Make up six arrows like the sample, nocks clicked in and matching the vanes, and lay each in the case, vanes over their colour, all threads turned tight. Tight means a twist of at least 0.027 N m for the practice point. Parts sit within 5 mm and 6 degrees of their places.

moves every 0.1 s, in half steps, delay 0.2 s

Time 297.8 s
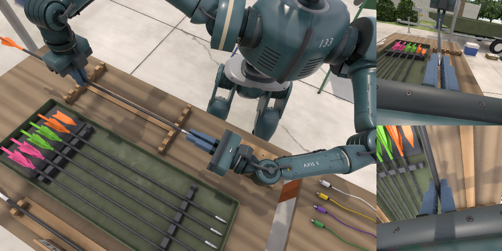C560 R432625361500600500547500588007e466572428 L512622319412500547546517587007e633613310

L500500500399500554500
L500500500397498556500
L500500500397500556500e498530512
L500500500397500556500
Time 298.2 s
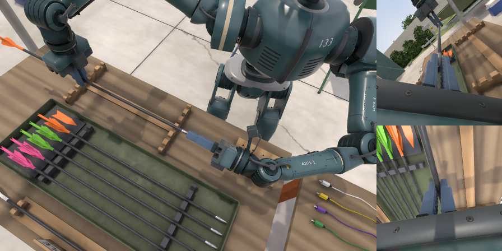C560 R432625361500600500547500588007e466572428 L512622319412500547523587543007e633621312

L498498500397500556500
L500500500399500556500
L500500500399500556500
L500500500397498556500
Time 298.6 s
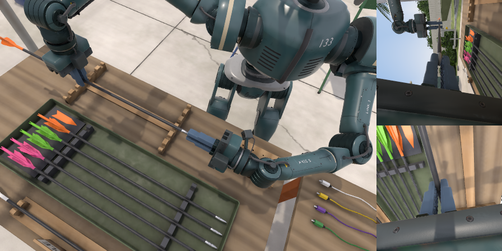C560 R432625361500600499547500588007e466572428 L512622319412500547483593466007e632628315

L500498500399498556500
L500500500397500556500
L498500500397500556500
L498500500397500556500
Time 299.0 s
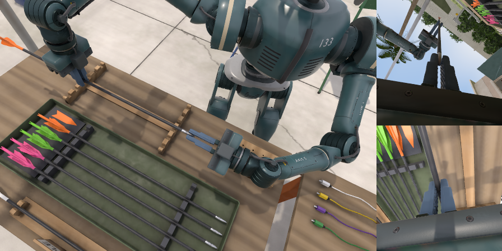C560 R432625361500600500547500588007e466572428 L512622319411500546455528415007e630634319

L500500500399500556500
L500500500399500556500
L500500500397498556500
L500500500397500556500
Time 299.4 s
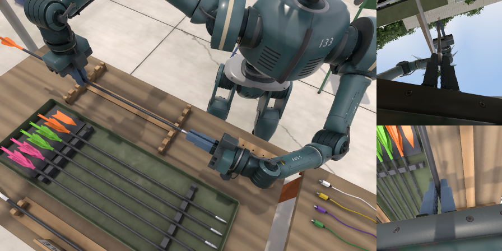C560 R432625361500600500547500588007e466572428 L512622319412500547462442428007e627639323

L500498500397500554500
L498498500405498551510
L500500500440500533508
hold
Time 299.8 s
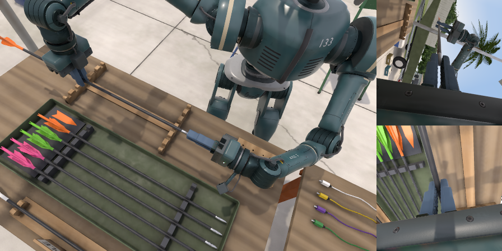C560 R432625361500600499547500588007e466572428 L512622319411500547496400494007e625642326

L500500500498500502500
hold
hold
L500500500545500475500
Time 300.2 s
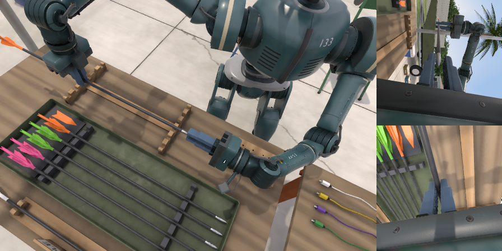C560 R432625361500600500547500588007e466572428 L512622319412500547506401511015e624643327

L500500500588500452500
L500500500601500446500e515484479
L500500500603500444500
L502500500603500444500
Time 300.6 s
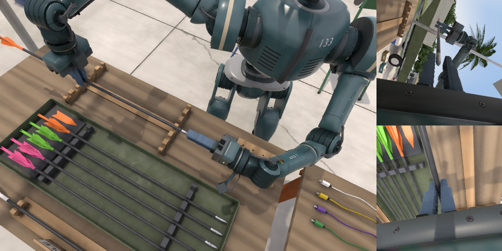C560 R432625361500600500547500588007e466572428 L512622319411500547484406469015e625642326

L500498500603500446500
L500500500605500446500
L500500500603500444500
L500500500603500444500
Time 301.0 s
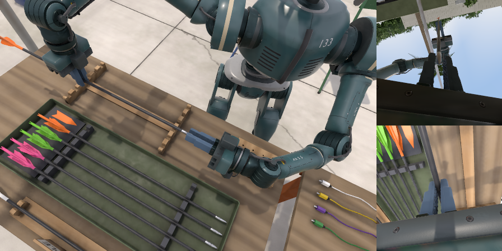C560 R432625361500600500547500588007e466572428 L512622319411500546456468416015e628638322

L500500500603500446500
L500500500603500446500
L500500500603500444500
L502500500603500444500
